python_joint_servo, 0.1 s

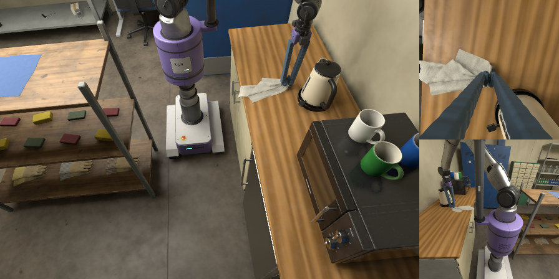R joints -59 40 102 0 39 -121, 393 593 943, 0 -2 -100, -1 100 -2, 2. Torso joints 241. Camera 1406 129 1933, -56 0 -83, 8 100 -5
arm.servo_j([-1.026, 0.701, 1.777, -0.009, 0.682, -2.117])
arm.gripper.move(0.002)
torso.move(0.241)

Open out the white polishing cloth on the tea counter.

arm.servo_j([-1.047, 0.724, 1.723, 0.000, 0.703, -2.103])
arm.gripper.move(0.000)
